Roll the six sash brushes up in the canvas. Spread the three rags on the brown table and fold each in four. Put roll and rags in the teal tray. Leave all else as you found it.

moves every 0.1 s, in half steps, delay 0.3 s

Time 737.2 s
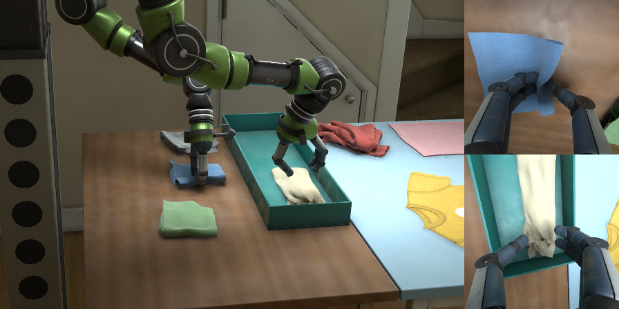C524 R543674628518594528595476519041t500470645i512528647m488528646e473594584 L484697658499600507519507402009t500513646i512487647m488487647e409595687

Lt500486493i500513495m500514495
hold
hold
Lt500489495
hold
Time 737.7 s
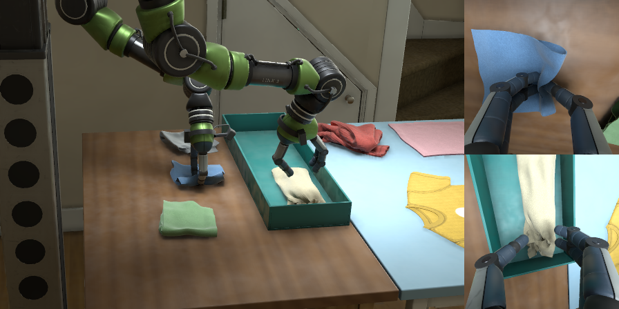C524 R543674628518594528595476519041t500470645i512528647m488528646e473594584 L484697658499600507519507402001t500509645i512490646m488490646e409595687

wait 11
L497494502
L495480503497500499500
L495464507495500496500
L494450515496500493500
L495442519498500492500m500508497
L495442524499500494500
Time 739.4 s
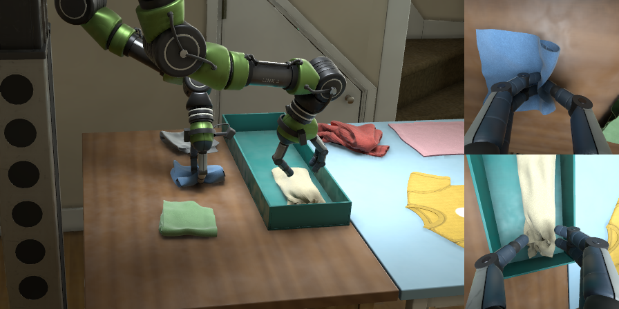C524 R543674628518594528595476519041t500470645i512528647m488528646e473594584 L483695658499600506519506402000t500507644i512492646m488492646e406595687

L496444525499500494500
L500444528499500494500
L498446529499500494500
L499446531499500494500
L500448532499500494500
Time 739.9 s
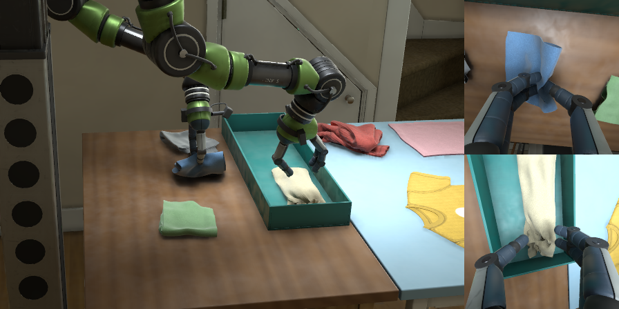C524 R543674628518594528595476519041t500470645i512528647m488528646e473594584 L483683663505600504519503402000t500507644i512492646m488492646e397592685

L501448534501500493500
L502450536501500493500
L502450536501500493500
L505450536501500493500
L505450536
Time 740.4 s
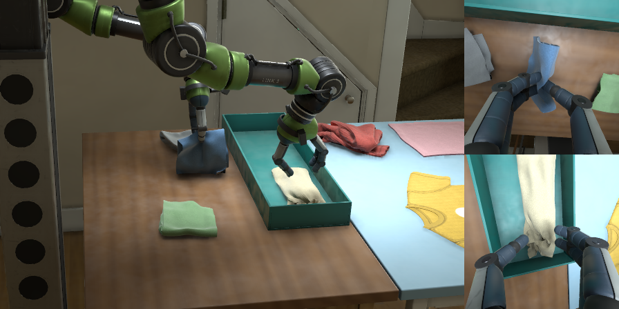C524 R543674628518594528595476519041t500470645i512528647m488528646e473594584 L483671670510599503519501402000t500507644i512492646m488492646e392590679

L507452537502500495500
L507454537502500495500
L506462531502500495500
L505470525
L502482515
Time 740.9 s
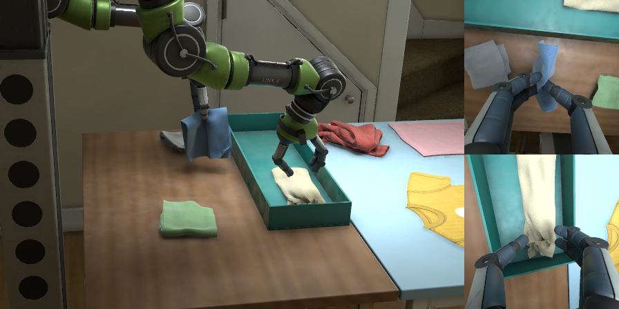C524 R543674628518594528595476519041t500470645i512528647m488528646e473594584 L485660679515599503519500402000t500507644i512492646m488492646e391589672

hold
hold
L499498498
hold
hold
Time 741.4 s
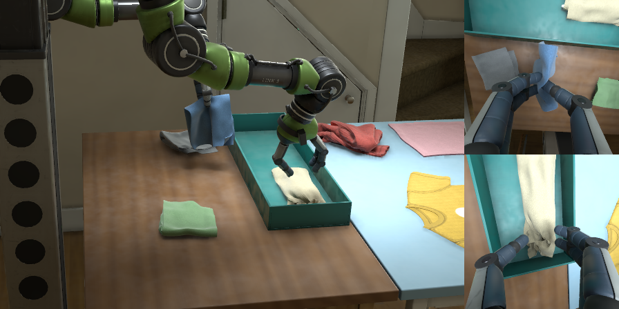C524 R543674628518594528595476519041t500470645i512528647m488528646e473594584 L486655683517599503519500402000t500507644i512492646m488492646e392590670

hold
hold
hold
hold
hold
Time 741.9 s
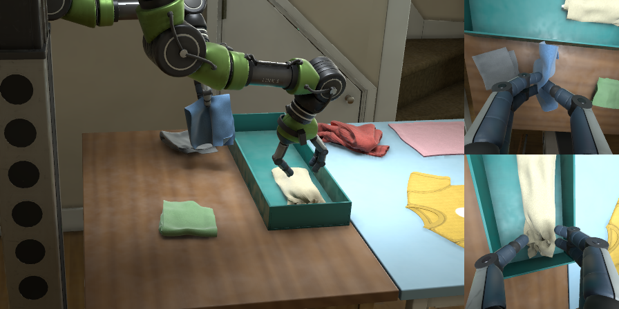C524 R543674628518594528595476519041t500470645i512528647m488528646e473594584 L486655683517599504519500402000t500507644i512492646m488492646e392590670

hold
hold
hold
hold
hold
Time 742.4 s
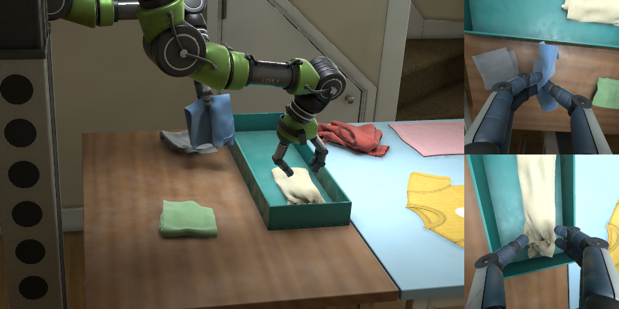C524 R543674628518594528595476519041t500470645i512528647m488528646e473594584 L486655683517599504519500402000t500507644i512492646m488492646e392590670

hold
hold
hold
hold
hold
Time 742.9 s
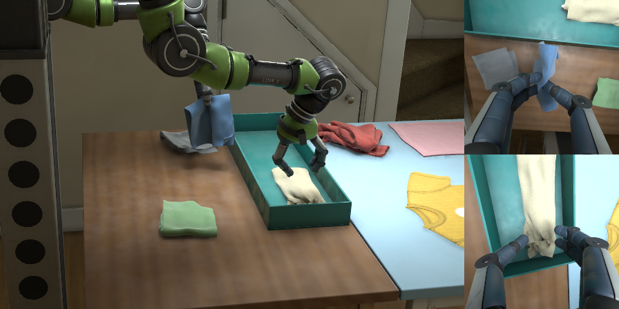C524 R543674628518594528595476519041t500470645i512528647m488528646e473594584 L486655683517599504519500402000t500507644i512492646m488492646e392590670

hold
hold
hold
L506498510499500498500
L514496524
L525492541
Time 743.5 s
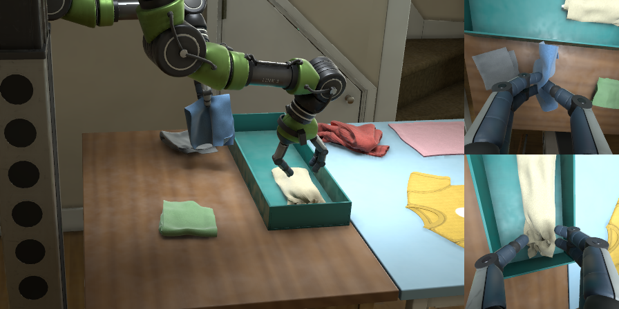C524 R543674628518594528595476519041t500470645i512528647m488528646e473594584 L486655683517599504519500402000t500507644i512492646m488492646e392590670

L534490552501500497500
L539488561
L541488564
L539490565
L541490564502500499500
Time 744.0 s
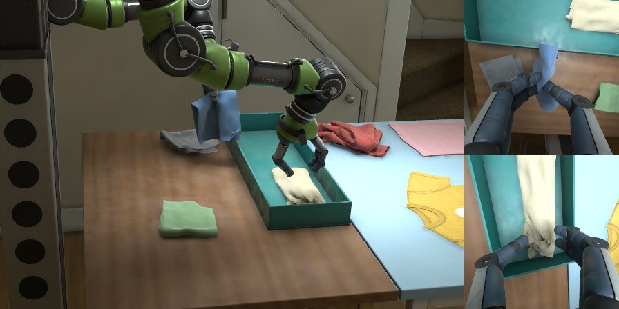C524 R543674628518594528595476519041t500470645i512528647m488528646e473594584 L492653692518598503519500402000t500507644i512492646m488492646e401593669

L539490565
L539490565
L539490565
L539492565
L539494565
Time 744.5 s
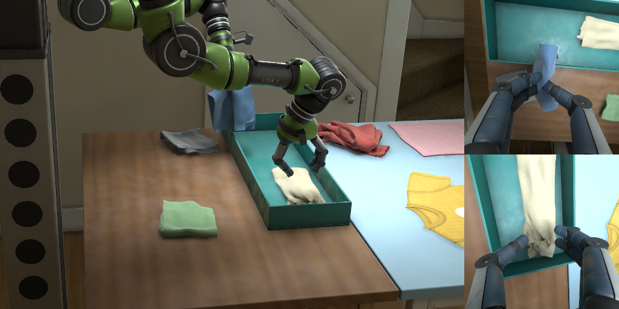C524 R543674628518594528595476519041t500470645i512528647m488528646e473594584 L501651707519598503519500402000t500507644i512492646m488492646e415596674

L539496565503500501500
L538500563
L536504564502498503500
L536510564502498503500
L534516564503500505500
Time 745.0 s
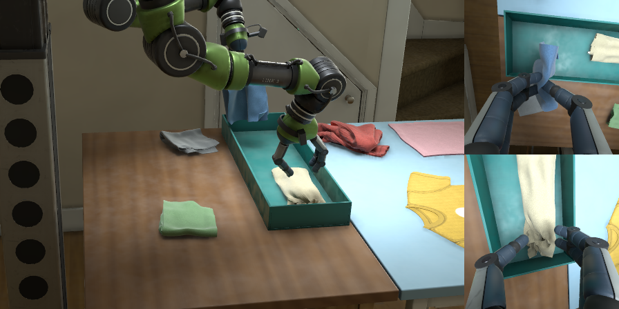C524 R543674628518594528595476519041t500470645i512528647m488528646e472594584 L511651722518598504519501402000t500507644i512492646m488492646e429597683

L531528558504500507500
L527540552504500507500
L520554539505498509500
L513562527504498511500
L505558513503500510500
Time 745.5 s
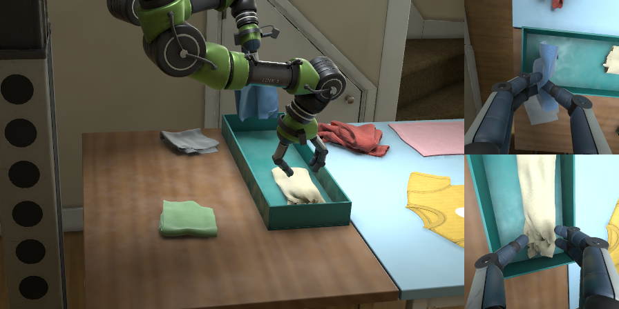C524 R543674628518594528595476519041t500470645i512528647m488528646e472594584 L518656736514599506519503402000t500507644i512492646m488491646e441596694

L500544504504500507500
L500524500
hold
L499500498
hold
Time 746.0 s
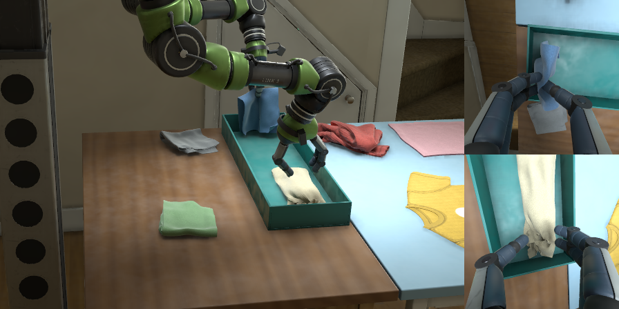C524 R543674628518594528595476519041t500470645i512528647m488528646e472594584 L520668740507599508520507402000t500507644i512492646m488491646e447594698

hold
hold
hold
L498498497
hold
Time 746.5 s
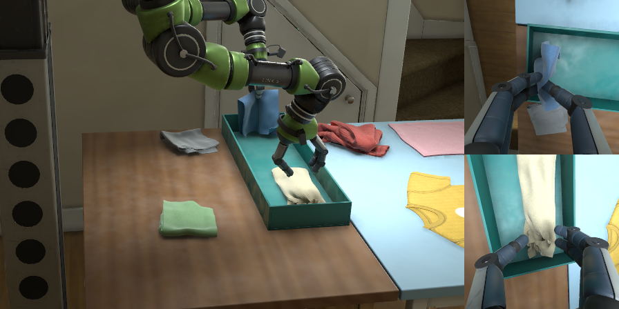C524 R543674628518594528595476519041t500470645i512528647m488528646e472594584 L520668740507599509520507402000t500507644i512492646m488491646e447594698

hold
hold
hold
L498506497
L499516494503500501500
L500520488
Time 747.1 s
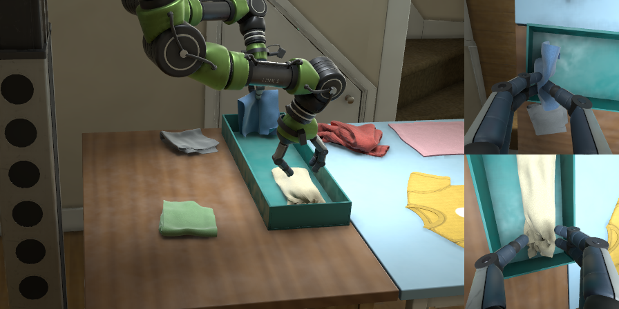C524 R543674628518594528595476519041t500470645i512528647m488528646e472594584 L520668739507599509520507402000t500507644i512492646m488491646e447594698

L500520484505500502500
L503518480505500502500
L503516477505500502500
L502512476
L502510476504500503500
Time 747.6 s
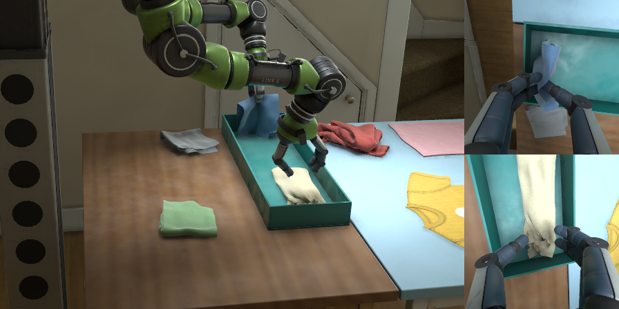C524 R543674628518594528595476519041t500470645i512528647m488528646e472594584 L520672738506599511520509402000t500507644i512492646m488491646e447594697

L504510475504500503500
L504510475505498502500
L502510476505498502500
L502510478505500502500
L504514475505500502500
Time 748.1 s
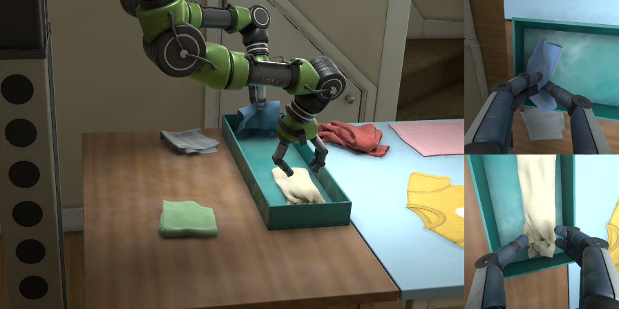C524 R543674628518594528595476519041t500470645i512528647m488528646e472594584 L521675732504599514520513403000t500507644i512492646m488491646e446595695

L506520469506500503500
L505524468509500504500
L505524468509500504500
L505526468511500503500
L505526468509500504500
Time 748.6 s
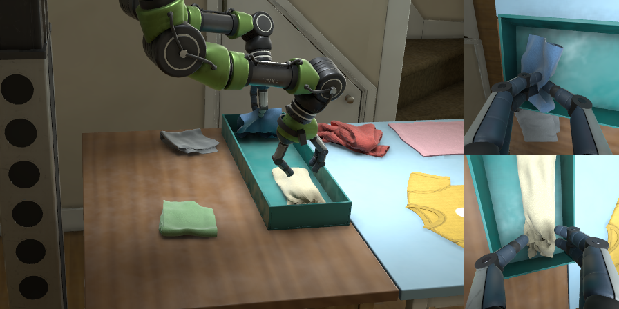C524 R543674628518594528595476519041t500470645i512528647m488528646e472594584 L523679727502598519520518404000t500507644i512492646m488491646e446595692

L506528469509500504500
L507528471510500501500
L505530472510498501500
L504530470510498501500
L504528470511500503500
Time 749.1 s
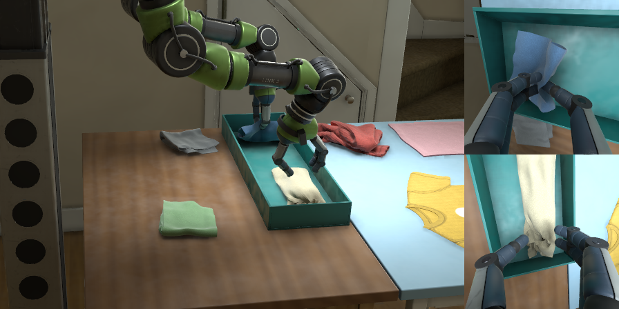C524 R543674628518594528595476519041t500470645i512528647m488528646e472594584 L524685720499597526519526405000t500507644i512492646m488491646e447595691

L504528470511500503500
L502524476508500502500
L503518480
L500508488503500501500
L499502494502500499500
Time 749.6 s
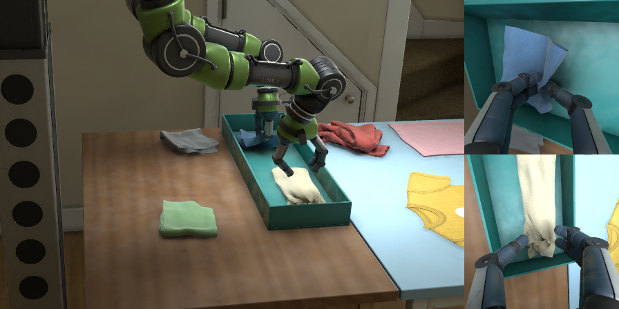C524 R543674628518594528595476519041t500470645i512528647m488528646e472594584 L525692714497594534519534408000t500507644i512492646m488491646e450595689

hold
hold
hold
L499498498t500491496
Lt500498498i500501498m500502498
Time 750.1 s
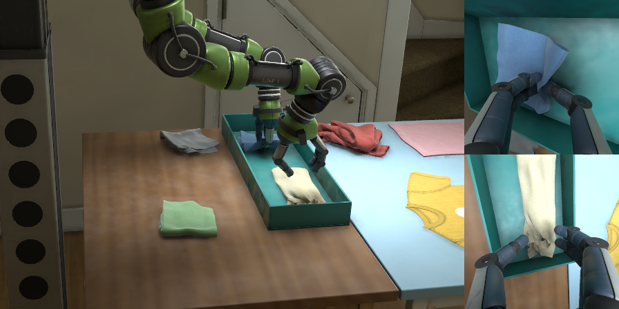C524 R543674628518594528595476519041t500470645i512528647m488528646e472594584 L526694712496593536519536409000t500507644i512492646m488491646e450595689

L500498496t500511501i500490501m500490500
Lt500520502i500482501m500483501
L499496494t500520502i500482501m500483501
Lt500512501
L499496494i500495500
Lt500501500
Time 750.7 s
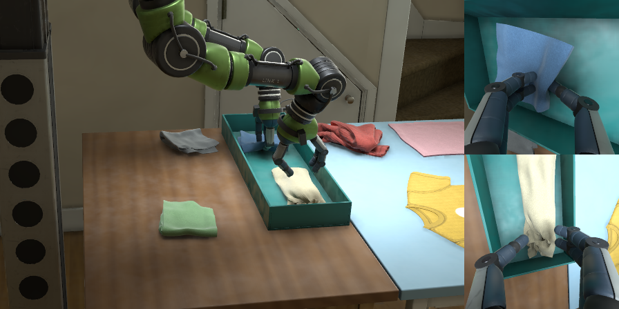C524 R543674628518594528595476519041t500470645i512528647m488528646e472594584 L526693712497593536519536409029t500524646i512478646m488478647e450595688

L500498496
L500498496
L500498496
L500496496
L498496497
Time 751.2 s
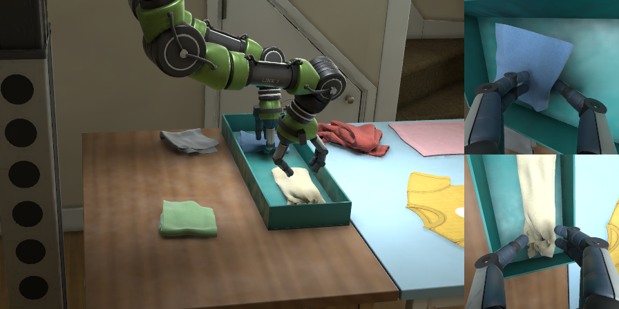C524 R543674628518594528595476519041t500470645i512528647m488528646e472594584 L526693711497593536519536409038t500528646i512473646m488473646e450595688

L497496495
L498498497
hold
hold
L498492497
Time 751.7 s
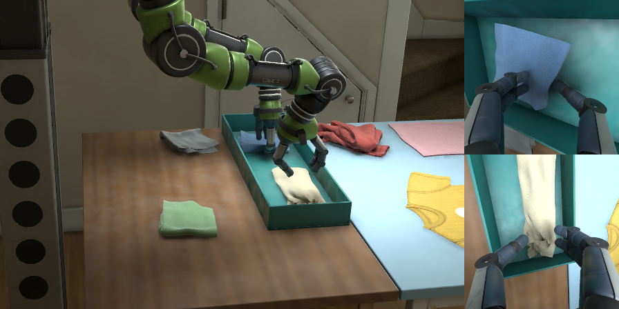C524 R543674628518594528595476519041t500470645i512528647m488528646e472594584 L526693710497593536519536409038t500528646i512473646m488473646e450595688

L499484494497500499500
L500476491494500497500
L499470489490500494500
L499464489487502493500
L499462489486502492500
L499462489484502493500
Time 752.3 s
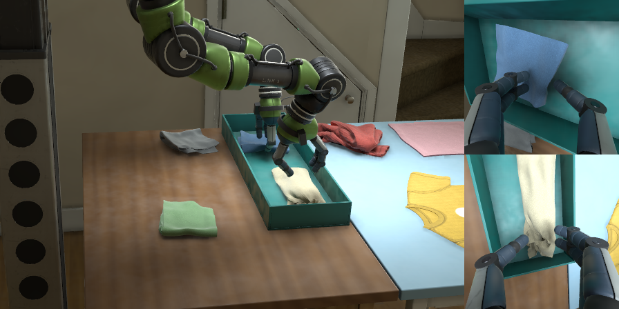C524 R543674628518594528595476519041t500470645i512528647m488528646e472594584 L526690709498594534520533408038t500528646i512473646m488473646e447595687

L499464489484500493500
L500470491485500494500
L498478492488500495500
L497486495
hold
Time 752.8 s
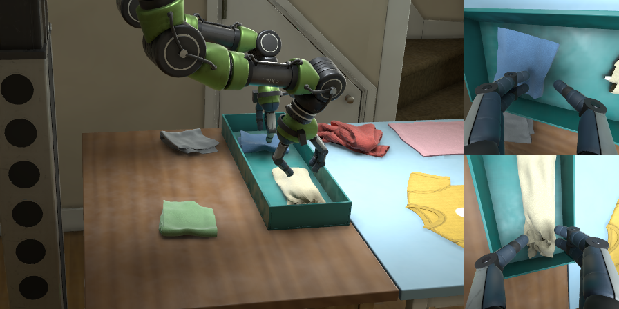C524 R543674628518594528595476519041t500470645i512528647m488528646e472594584 L526682706503597523520521404038t500528646i512473646m488473646e442596687

hold
hold
R497490486498504497500t500495500i500505500m500505500 L494484485498500497500t500496500i500504500m500504500
R494482469497508495500t500487500i500513500m500513500 L487472468494502494500t500497499i500501500m500502500
R492478445496512493500t500480500i500521500m500521500 L473464440492502493500t500493498i500505499m500505499
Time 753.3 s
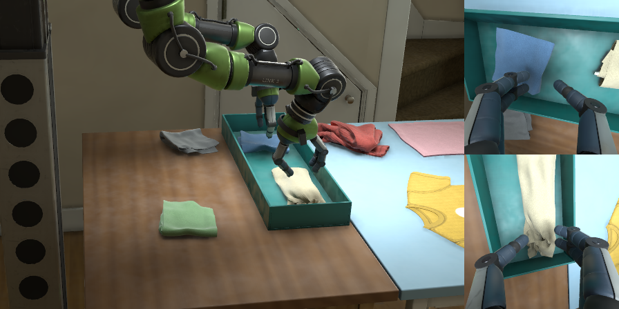C524 R543674628518594528595476519041t500470645i512528647m488528646e472594584 L526680705505598519520517404038t500528646i512473646m488473646e441596687

R490478425494514494500t500481500i500520500m500520500 L461464414492502493500t500498500i500501500m500501500
R492480413494514494500t500487500 L455470397493502495500t500495499i500504499m500504499
R494484407495514496500 L453476393494504497500t500501501i500500501m500501501
R494488407495514496500 L455484392493504499500t500502501
R495490409495514496500 L455490392
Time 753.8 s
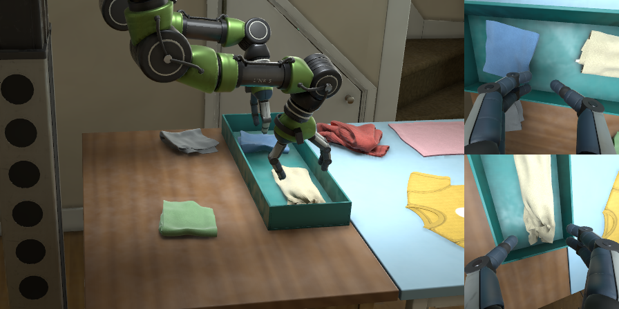C524 R542670616525594524595472511086t500448646i512551647m488551647e464596579 L521673691510599514520512403028t500522645i512477646m488477646e429597683

R493492410496514497500 L454494390494502501500
R492494408495514498500 L453498391494502501500
R492494408496512500500 L453500391494504501500
R492496408496512500500 L453500391
R492496408497512499500 L452502390497504502500
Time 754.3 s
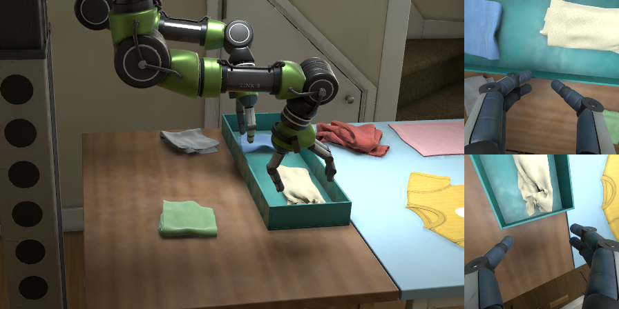C524 R541668595529594518595470502090t500446646i512553647m488553646e457597575 L511671667510599510518508402030t500524646i512477647m488477647e418597683

R489498407497514499500 L454504390497502502500
R489498407496514500500 L454506390495502503500
R489498407496512500500 L454508390496502505500
R488500410497512502500 L454510390496504505500
R487500408497512502500 L456512389
